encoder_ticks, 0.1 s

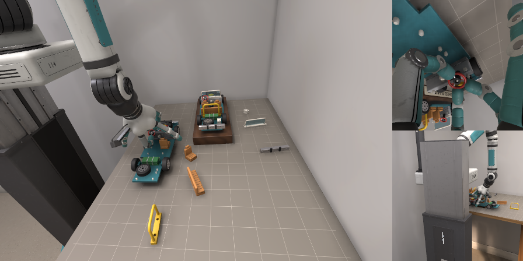R joints 28 47 130 -116 -32 -1, 376 -32 65, 5 51 -86, 0 86 51, 22, tips 0 -20 132, 97 -32 141, 11 15 132, -11 15 132, -97 -32 141. Torso joints 806. Base. Camera 571 -560 406, -6 84 -55, 99 0 -11
2365,2586,3530,733,1686,2035,22,0,-20,132,97,-32,141,11,15,132,-11,15,132,-97,-32,141,806,0,0,2048

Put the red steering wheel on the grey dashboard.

2364,2588,3530,735,1686,2034,21,0,-19,132,97,-32,141,11,16,133,-11,15,133,-97,-32,140,806,0,0,2048
